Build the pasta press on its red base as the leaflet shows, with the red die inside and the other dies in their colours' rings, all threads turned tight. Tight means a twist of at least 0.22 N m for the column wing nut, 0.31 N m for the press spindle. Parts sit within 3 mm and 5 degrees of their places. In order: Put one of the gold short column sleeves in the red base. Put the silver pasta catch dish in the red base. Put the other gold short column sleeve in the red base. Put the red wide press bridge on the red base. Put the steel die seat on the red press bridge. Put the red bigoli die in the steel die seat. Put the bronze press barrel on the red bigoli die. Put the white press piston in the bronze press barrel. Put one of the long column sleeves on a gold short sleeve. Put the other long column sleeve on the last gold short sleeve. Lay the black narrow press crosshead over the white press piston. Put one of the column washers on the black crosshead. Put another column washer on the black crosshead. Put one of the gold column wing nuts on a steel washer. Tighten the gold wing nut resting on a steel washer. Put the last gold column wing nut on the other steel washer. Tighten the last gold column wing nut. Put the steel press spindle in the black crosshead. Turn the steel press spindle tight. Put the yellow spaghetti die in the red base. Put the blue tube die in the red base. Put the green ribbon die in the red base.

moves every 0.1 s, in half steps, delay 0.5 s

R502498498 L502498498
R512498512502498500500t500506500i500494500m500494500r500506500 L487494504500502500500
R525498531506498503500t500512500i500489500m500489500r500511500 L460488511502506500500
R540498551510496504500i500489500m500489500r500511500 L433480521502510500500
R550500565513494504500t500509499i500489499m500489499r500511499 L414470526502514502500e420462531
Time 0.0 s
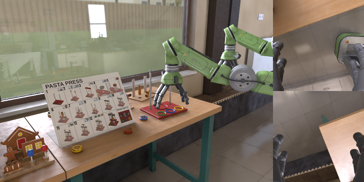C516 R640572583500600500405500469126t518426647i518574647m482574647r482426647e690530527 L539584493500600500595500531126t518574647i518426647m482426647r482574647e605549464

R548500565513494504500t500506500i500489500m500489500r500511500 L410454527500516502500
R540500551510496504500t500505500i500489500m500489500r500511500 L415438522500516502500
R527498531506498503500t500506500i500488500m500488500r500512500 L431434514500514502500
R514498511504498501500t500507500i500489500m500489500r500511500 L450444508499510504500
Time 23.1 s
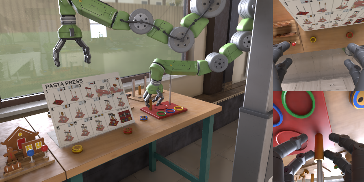C516 R522608562489593536405501470041t518471647i518528647m482518645r482484645e606545540 L432532483500600500588500548104t518560647i518440647m482440647r482560647e506493481

Rm500500499 Lt500499500i500499500m500499500r500501500
hold
Lt500497499
hold
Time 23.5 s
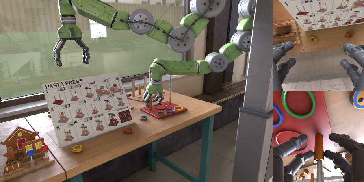C516 R522608562489593536405501470039t518472647i518528647m482518645r482483645e606545540 L432532483500600500588500548091t518554647i518448647m482448647r482552647e506493481

hold
hold
hold
Rm500500501
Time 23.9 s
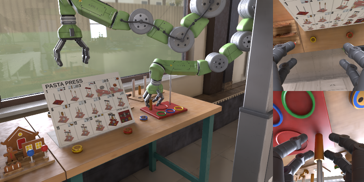C516 R522608562489593536405501470039t518472647i518527647m482518644r482483645e606545540 L432532483500600500588500548090t518553646i518447647m482447647r482553647e506493481

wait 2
Rm500506501r500494501
Rm500507501r500492501
Rm500507501r500492501
Rr500495501
R505496497r500497501
R510488479m500502501
R517476460
R525468449m500501500r500499500
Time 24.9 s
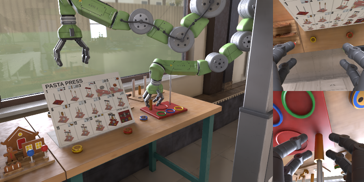C516 R522608562489593536405501470039t518472647i518527647m482524646r482476646e606545540 L432532483500600500588500548090t518553646i518447647m482447647r482553647e506493481

R534464455
R558464483498506500500
R581462514498514500500
R605460540498522500500
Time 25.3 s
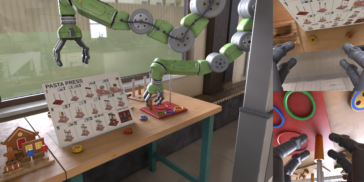C516 R523606558489593536405500470039t518472647i518527647m482527647r482474647e608545539 L432532484500600500588500548090t518553646i518447647m482447647r482553647e506493481

R616458554498526498500
R621456563498530498500
R618454567498530498500
R613454574498530498500
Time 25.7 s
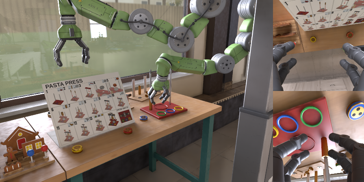C516 R534599554490593535404500473039t518472647i518527647m482527646r482473646e617547538 L432532483500600500588500548090t518553646i518447647m482447647r482553647e506493481

R608454581498530498500
R600452590498530498500
R595450595498530498500
R590450603500530498500
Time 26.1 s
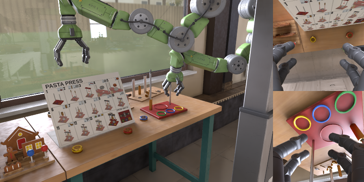C516 R557590565496594535400499492039t518472647i518527647m482527646r482473646e635548541 L432531484500600500588500548090t518553646i518447647m482447647r482553647e505493481

R585450606500530498500
R578448611500530498500
R574448612498530498500
R573448616498530498500
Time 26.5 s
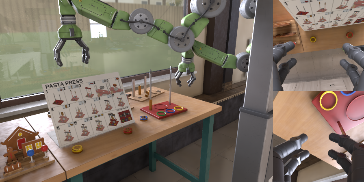C516 R578580583503595532401499512039t518472647i518527647m482527646r482473646e646545541 L432532483500600500588500548090t518553646i518447647m482447647r482553647e505493481

R573446616500530500500
R573444616500530500500
R574442614500530500500
R574442614500530500500
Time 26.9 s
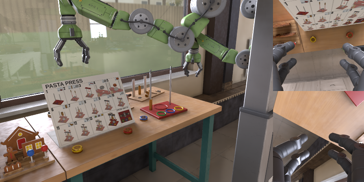C516 R594569604510595530405500532039t518472647i518527647m482527646r482473646e644540543 L432532483500600500588500548090t518553646i518447647m482447647r482553647e505493481

R572440614500528500500
R572438614500528500500
R570436613500528502500
R570436611500528502500
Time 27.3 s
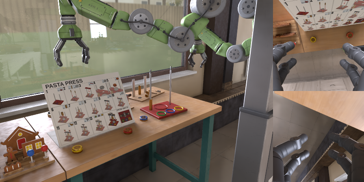C516 R608558627515596525414500551039t518472647i518527647m482527646r482473646e638533555 L432532483500600500588500548090t518553646i518447647m482447647r482553647e505493481

R572434612502528500500
R569438605502528500500
R565442596502526502500
R550454576502520502500
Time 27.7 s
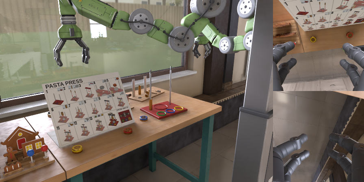C516 R621547650519596520426500567039t518472647i518527647m482527646r482473646e635522573 L432532483500600500588500548090t518553646i518447647m482447647r482553647e505493481

R538466551502514500500
R522480526
hold
hold
